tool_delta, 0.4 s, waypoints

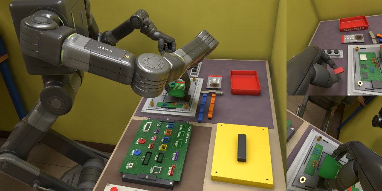R 73 586 966, 0 100 0, -91 0 42, 53, tips 14 11 124, 23 78 126, 6 79 126, -10 43 56, -22 42 51. L 61 562 1201, 6 91 -41, -99 0 -16, 2, tips 15 -34 125, 16 -59 126, 7 -45 63, -10 -43 56, -22 -42 51. Base. Camera 636, -5 53 85, 100 10 0

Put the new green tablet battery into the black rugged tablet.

R499522516500500483486t501523497i499489499m499489497r500500500l501498501 L500501500500499500498t501491498i502510497m500500500r500500500l501501500 B500500500
